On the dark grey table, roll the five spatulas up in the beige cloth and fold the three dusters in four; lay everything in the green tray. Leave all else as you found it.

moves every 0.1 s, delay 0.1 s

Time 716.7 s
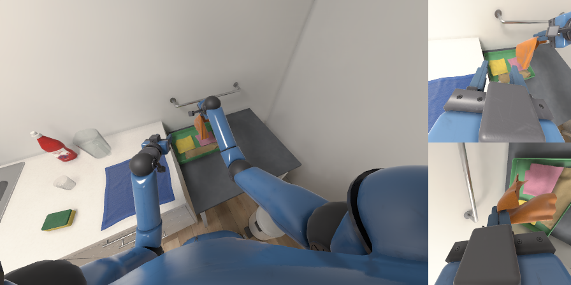C552 R483643420472575560552565444006e527627315 L443627360498546589600500503050e446654249 E490552

R509496493495489489500
R510497493495489490500
R511497494495489490500
R511496495496488490500
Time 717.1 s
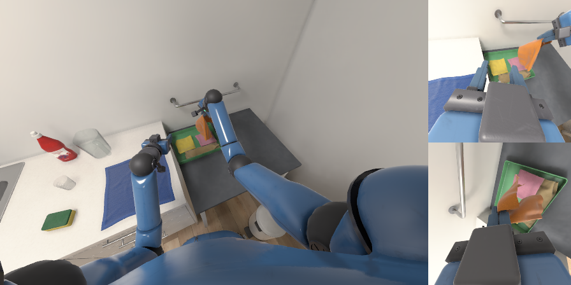C552 R487642416476583549570550450006e527624318 L443627360498546589600500503050e446654249 E490552

R510496495496487491500
R511495495496487491500
R511496495496487491500
R511496496496487492500
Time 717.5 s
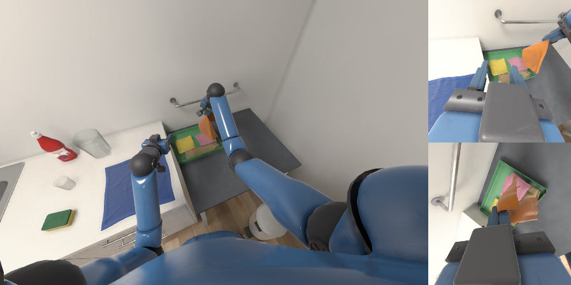C552 R492640414480589540585536462006e528620322 L443627360498546589600500503050e446654249 E490552

R512495496496487492500
R512496497496487492500 L501500501
R511496497496486493500 L503500501500501500500
R512496497497486493500 L504500502500502500500
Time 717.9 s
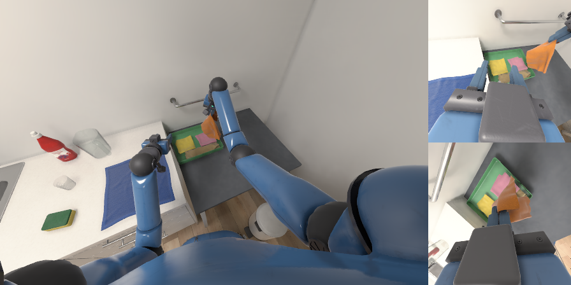C552 R497639412484594530595523479006e529616325 L443627360498546589600500503050e446654249 E490552

R512495498497486493500 L505500503499503500500
R511496498497486494500 L506501505499504500500
R511496498497486494500 L508501506499504500500
R511496499497485495500 L509502506499505501500
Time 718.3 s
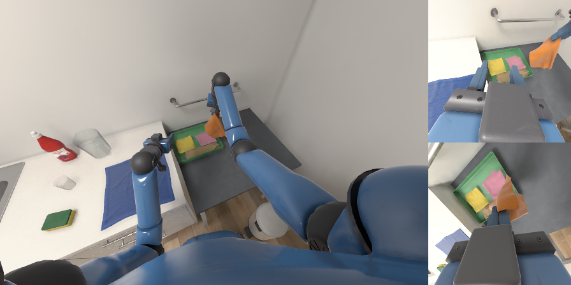C552 R502637411488597523599513499006e530612328 L446628362501547588600500498050e446653251 E490552

R512496499498485495500 L511502507499505501500
R512497499498485495500 L512502508499506500500
R511497500498485496500 L513502509499507500500
R510497501499485496500 L513503509499507501500
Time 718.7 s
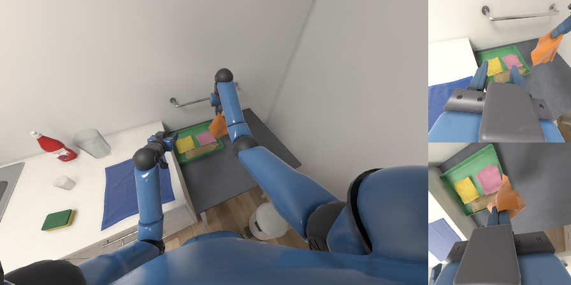C552 R507635411491598517597506522006e531609330 L450628365508548587600501490050e446653254 E490552

R509497501499484496500 L514503510499507501500
R509497501500484497500 L515503510499508500500
R510498501500485498500 L515503510499508500500
R509499502500485498500 L516503511499508501500
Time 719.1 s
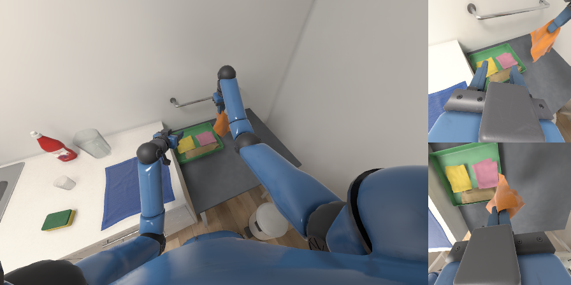C552 R511634412492599513590501545006e533607332 L456630370517550585598501479050e446652258 E490552

R508499503501484498500 L517503511498509501500
R507499503501484498500 L516503511498509501500
R507499502501484498500 L516503511498509501500
R507499502501484498500 L517503511499509500500
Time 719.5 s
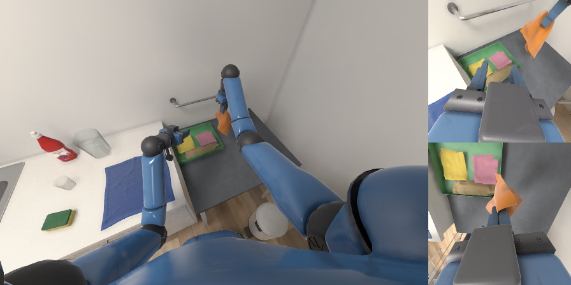C552 R515634413492599512576498565006e535606333 L463632375527552581594502467050e446650264 E490552

R506500502502484498500 L517504511499509500500
R505499502502484498500 L517504511498509501500
R505499502501485498500 L516503511498509501500
R504500502501485498500 L516503511498509501500
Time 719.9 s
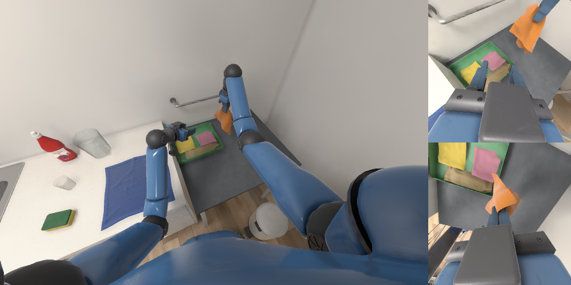C552 R518634414492599513558494581006e536606334 L471633380538555575589502454050e447648271 E490552

R504500501501484498500 L516503511499508500500
R504499501501484498500 L516503510499508500500
R503499501501485498500 L515503510499508501500
R502499500501484498500 L515502510499508501500
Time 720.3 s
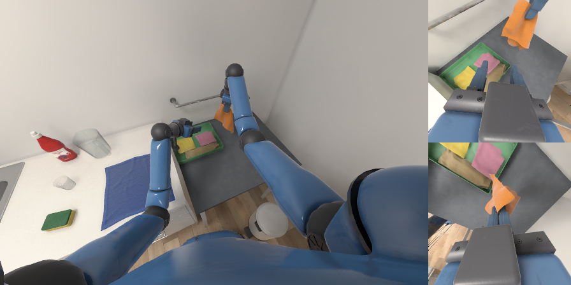C552 R519634414492599512536492593006e537605334 L478635385547557568582502443050e448645277 E490552

R501500500501484499500 L514503509498508501500
R501500500502485499500 L513503509498507501500
R500500500502485498500 L512502508499507500500
R500499500501484498500 L512502507499507500500
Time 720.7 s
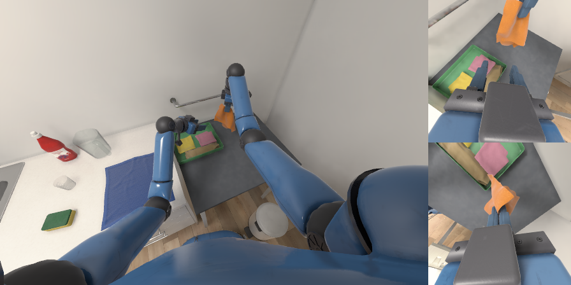C552 R520634415492599512513489599006e538605334 L485637389553559561574501433050e449641284 E490552

R499499500501484498500 L511502507499506500500
R500500499501484498500 L510502506499505501500
R500500499501484498500 L510502506499505501500
R500499500501484498500 L509502506499505500500
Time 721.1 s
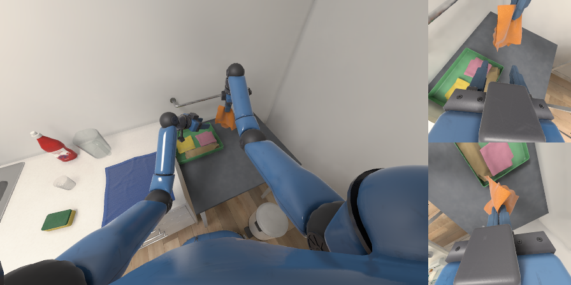C552 R520634415492599512488487598006e538605334 L490638393559560554568501426050e450637289 E490552

R500499500501484499500 L507502505499504500500
R500500499502485499500 L506501504500503500500
R500500499502485498500 L505500503500503500500
R500499499501484498500 L504500502
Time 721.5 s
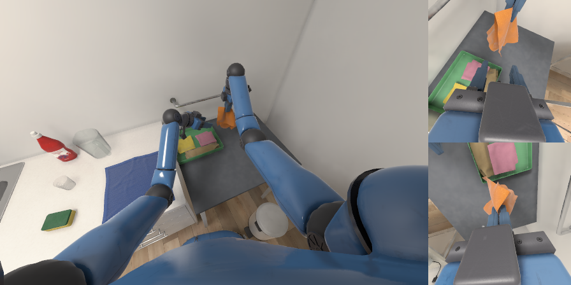C552 R520634415491599512464486592006e538605334 L493639395562561550563500422050e451635292 E490552

R500498500501485498500 L502500501500502500500
R500500500501488499500 L501500501
R500500500501491499500
L501500500
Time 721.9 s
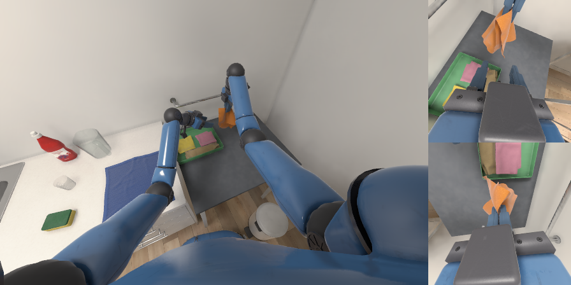C552 R520634415491599512444486582006e538605334 L494639396563561548560500420050e451633294 E490552

R500499499500499500500
L500500499
hold
R500500500
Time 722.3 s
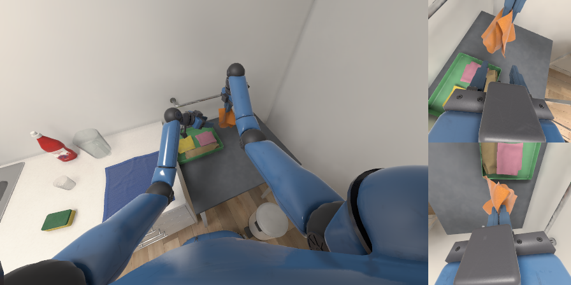C552 R520634415491599512441486579006e538605334 L495639396563561548560500420050e451633294 E490552

hold
hold
hold
hold
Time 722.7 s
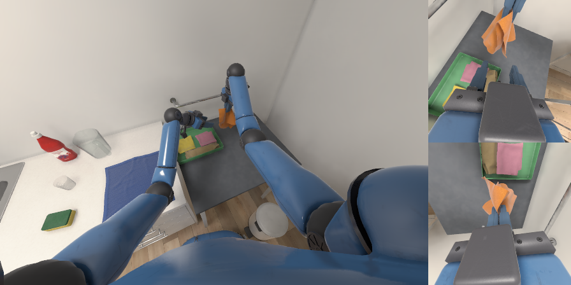C552 R520634415491599512441486580006e538605334 L495639396563561548560500420050e451633294 E490552

hold
hold
hold
hold
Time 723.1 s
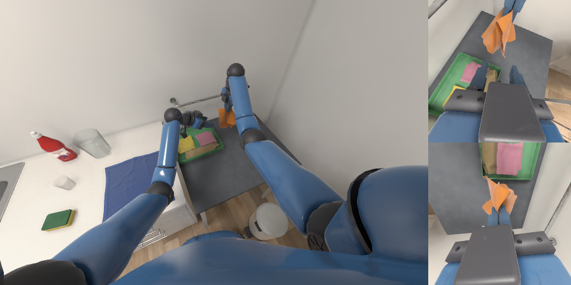C552 R520634415491599512441486580006e538605334 L495639396563561548560500420050e451633294 E490552

hold
hold
hold
hold
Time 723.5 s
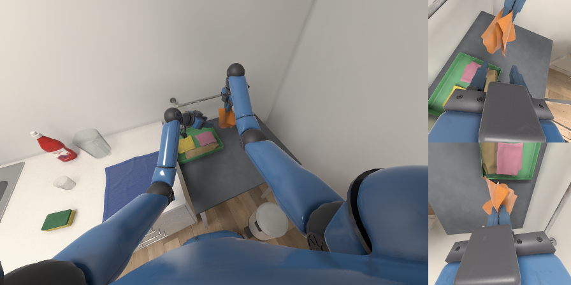C552 R520634415491599512441486580006e538605334 L495639396563561548560500420050e451633294 E490552

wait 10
L503501503500501501508
L506502506500502501500
L510504510499503500500
L513506513500504500500
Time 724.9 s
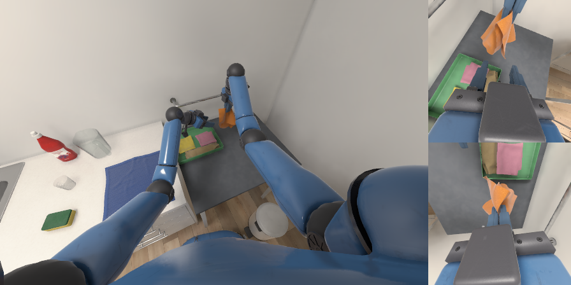C552 R520634415491599512441486580006e538605335 L496640398564562546559500419056e452632296 E490552

L514506514500505500500
L515506514500505500500
L516505512
L517505510500501501500
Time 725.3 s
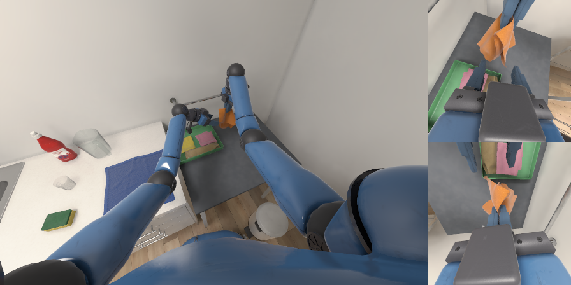C552 R520634415491599512441486580006e538605334 L503643404567562541553500415058e454626302 E490552

L518505509
L517504509500501500500
L513503508
L510502506
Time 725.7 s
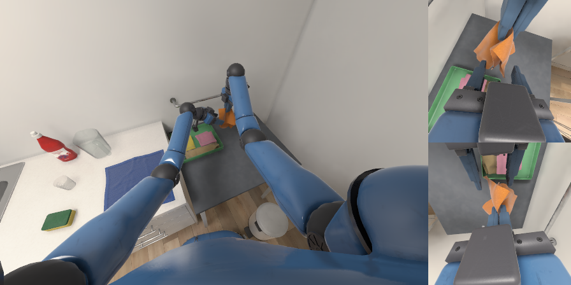C552 R520634415491599512441486580006e538605334 L510645408567562540552500414058e457620306 E490552

hold
L501500500
hold
hold
hold
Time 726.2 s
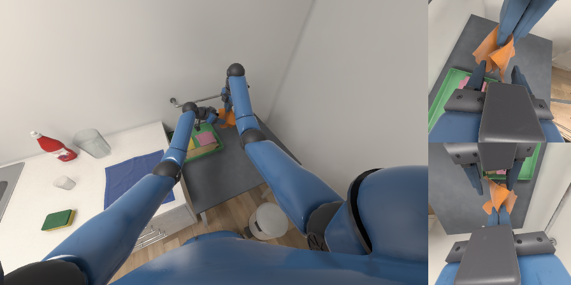C552 R520634415491599512441486580006e538605334 L512646410567562540552500414058e459618308 E490552

hold
hold
hold
L501500500501500500495
L503500500
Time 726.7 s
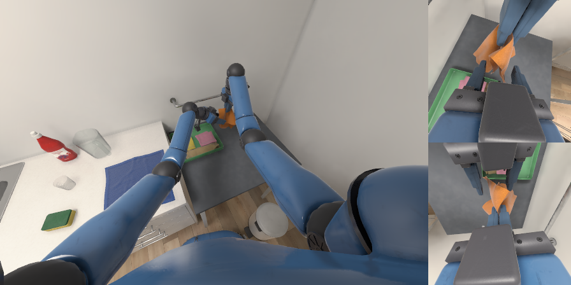C552 R520634415491599512441486580006e538605334 L512646410567562540552500414058e459618308 E490552

hold
L501500500500500500495
L500500500500500500495
L500499499500500500495
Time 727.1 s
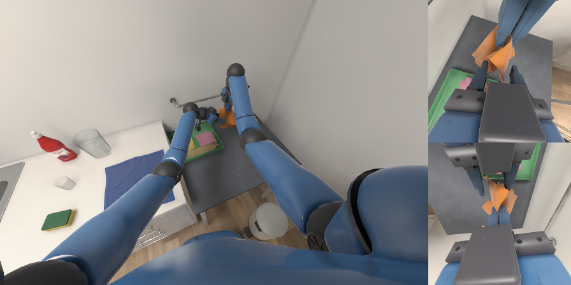C552 R520634415491599512441486580006e538605334 L513646410567562541552500414050e459618308 E490552

L500499499500500500495
L500500499500501500495
L500500500500500500495
L500499500500500500495
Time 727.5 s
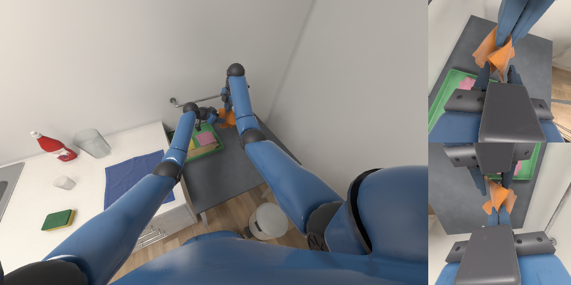C552 R520634415491599512441486580006e538605334 L513646410567562540551500414040e459618308 E490552

L500499500500500500495
L500500500500500500495
L500500500500500500495
L500499499500500500495
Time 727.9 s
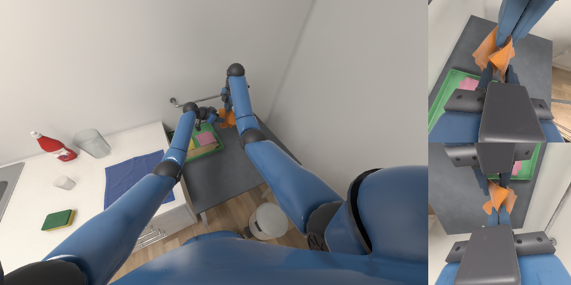C552 R520634415491599512441486580006e538605334 L513646410567562541551500414030e459618308 E490552

L500499499500500500495
L500500500500500500495
L500500500500500500495
L500499500500500500495
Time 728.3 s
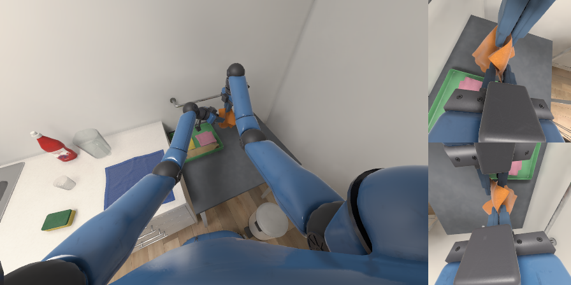C552 R520634415491599512441486580006e538605334 L513646410567562540551500414020e459618308 E490552

L500499499500500500495
L500499499501500500495
L500500500501500500496
L500500500500500500497
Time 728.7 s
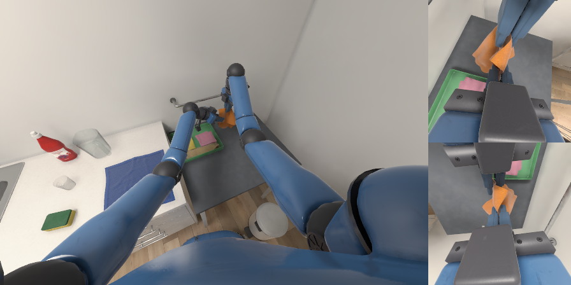C552 R520634415491599512441486580006e538605334 L513646410567562541551501414010e459618307 E490552

hold
L500500499500500500497
hold
hold
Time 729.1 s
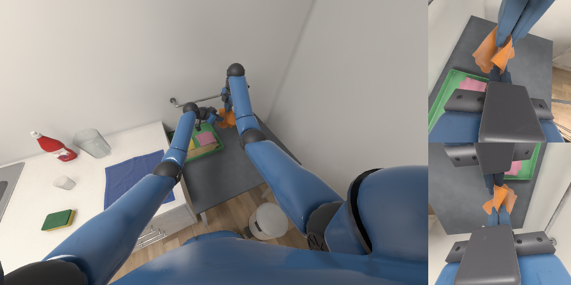C552 R520634415491599512441486580006e538605334 L513646410567562541551501414005e459618307 E490552

L500499500500500500505
hold
hold
hold
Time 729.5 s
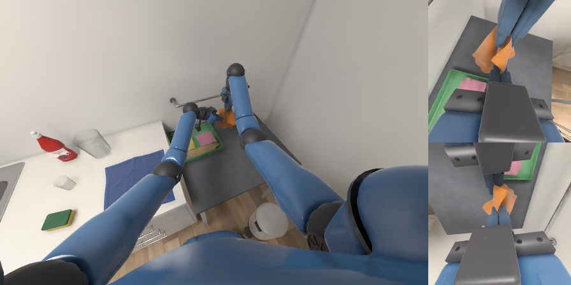C552 R520634415491599512441486580006e538605334 L513646410567562541551501414006e459618308 E490552

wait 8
R500499499500500500540
R500499499500500500540
R500500500500500500540
R500500500500500500540
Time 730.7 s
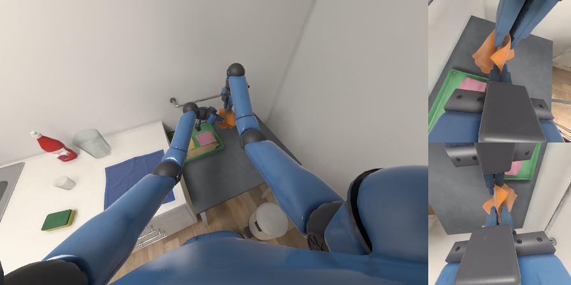C552 R520634415491599512441486580019e538605334 L513646410567562541551501414006e459618308 E490552

R500499500500500500538
hold
hold
R500500499
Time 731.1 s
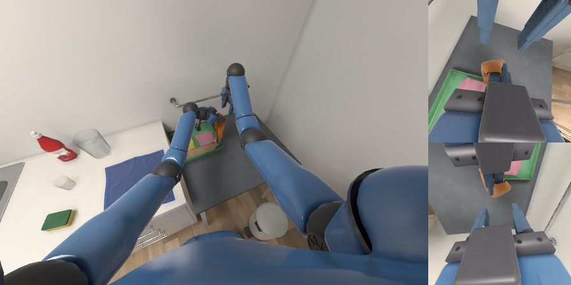C552 R520634415491599512441486580059e538605334 L513646410567562541551501414006e459618308 E490552

hold
hold
hold
hold
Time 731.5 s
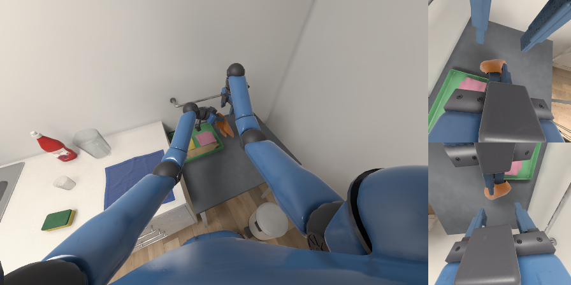C552 R520634415491599512441486580064e538605334 L513646410567562541551501414006e459618308 E490552

hold
R501498501500502501500 L498498499500501501500
R502495504499505502500 L495495499501504504500
R504493507499509504500 L492492500503507508500
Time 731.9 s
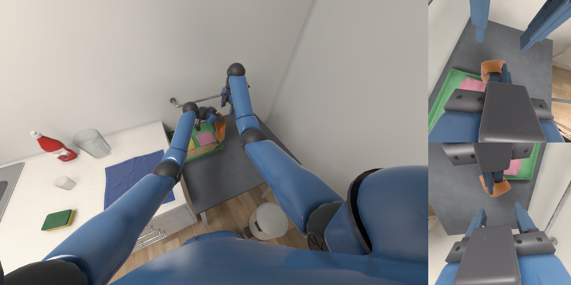C552 R520633415491599511443485581064e538605335 L513645410567563540550502413006e459618308 E490552

R505491509498512506500 L490489500504509511500
R506489510498514507500 L489488500504509513500
R506488510498514506500 L489488500504509513500
R506489509498513506500 L489489500503510513500
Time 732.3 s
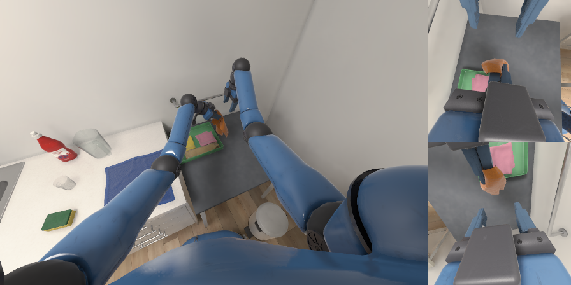C552 R523629419484598511461484590064e541599337 L508641410561571536537514408006e459613311 E490552

R506488509498513506500 L489489500503510513500
R507489509498514506500 L490490500504510512500
R506489509498513506500 L491490501504510512500
R507489509498513506500 L490490501504510513500
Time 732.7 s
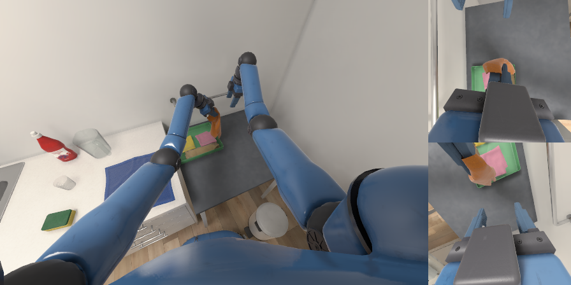C552 R525625423478597511482484597064e544593340 L503636410551580531519525405006e460607314 E490552

R507488508498512506500 L490490500504510513500
R507489508498512506500 L491491501504510513500
R507489508498512505500 L492491501504510513500
R507488507498512505500 L492492501504510513500
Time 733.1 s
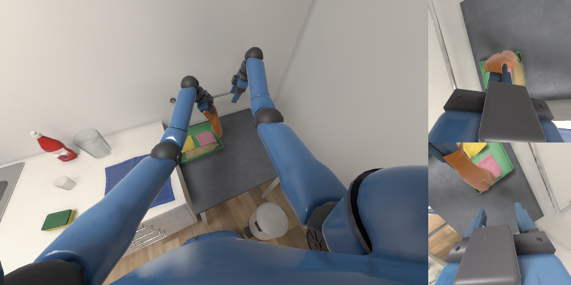C552 R528620427471595513502487599064e548587342 L499632411539587529498532405006e461602317 E490552

R507489507499512505500 L492492501504510512500
R508489508499511505500 L492492501504510512500
R508489507498511505500 L492493501504509513500
R508488506498511505500 L493493502504509513500
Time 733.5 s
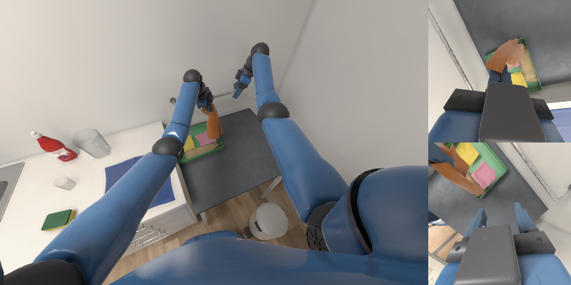C552 R532615431467593516520490597064e551582344 L496629411527592529477536409006e463597318 E490552

R508489506499510505500 L494493502504510512500
R509489506499509505500 L494494502504510512500
R508488506499509504500 L494494502504510513500
R508489506499509504500 L494495502504510513500
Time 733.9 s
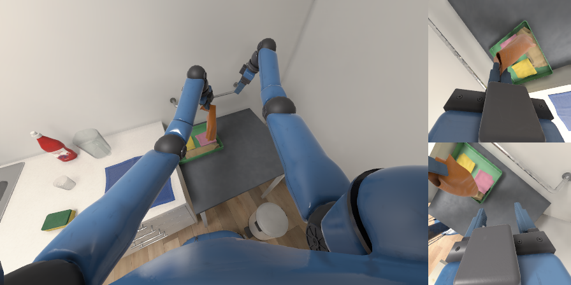C552 R535610434462591520536494593064e554577344 L493626412513594532457535417006e466595319 E490552

R509489505499508504500 L494495502504510513500
R509488505499507503500 L495495502505510513500
R509489504499506503500 L495495502505509512500
R507491503499505502500 L495497502504509512500
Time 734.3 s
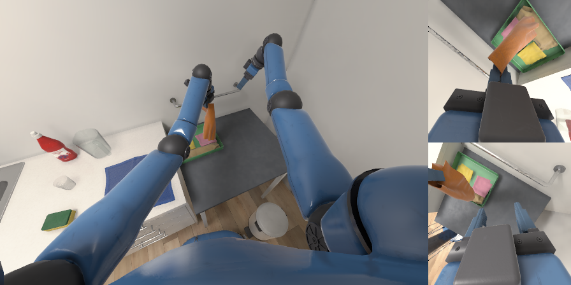C552 R539606436460589523547498588064e557572345 L490624413500593538439530427006e469594318 E490552

R504495502 L496497503504510513500
R502497501500501500500 L496497503504510513500
L496497503504510512500
L496498503504510512500
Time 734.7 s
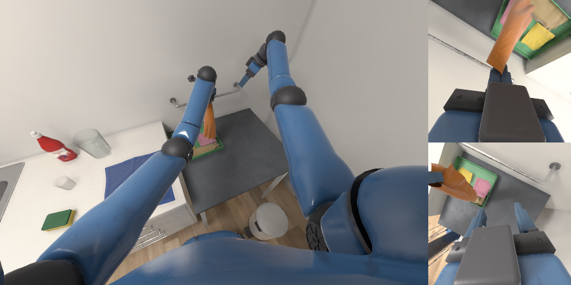C552 R541604437460588523550500587064e559568345 L488623415489589544424520439006e471596317 E490552

L497498503504510513500
L498498503504510513500
L498499504504509512500
L498499503503508510500
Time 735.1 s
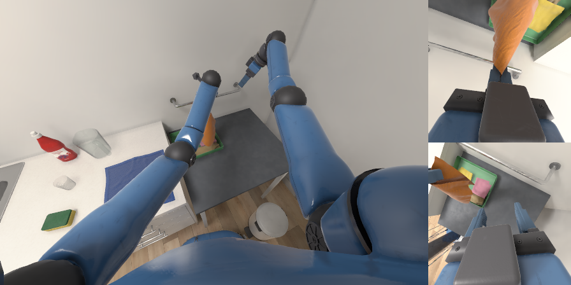C552 R541604437460589523550500587064e559568345 L487622416479583551412508452006e474599315 E490552

L498499502503506508500
L499499501502504505500
L500500500
hold
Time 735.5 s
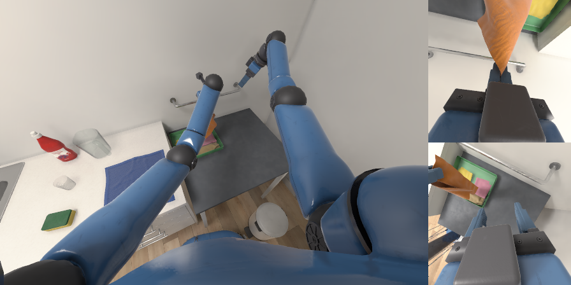C552 R541604437460589523550500587064e559568345 L486622417475579556408500460006e475601313 E490552

hold
hold
hold
hold
